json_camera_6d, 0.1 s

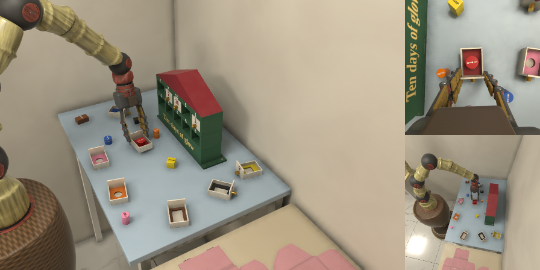R -256 -3 1435, 14 91 40, -81 33 -48, 55. Base. Camera 881, 1 -81 -59
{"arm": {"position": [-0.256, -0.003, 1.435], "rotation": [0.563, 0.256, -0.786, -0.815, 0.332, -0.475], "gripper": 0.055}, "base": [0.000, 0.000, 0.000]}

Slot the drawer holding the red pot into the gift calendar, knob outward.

{"arm": {"position": [-0.241, -0.023, 1.414], "rotation": [0.756, 0.151, -0.636, -0.626, 0.451, -0.637], "gripper": 0.052}, "base": [0.000, 0.000, 0.000]}
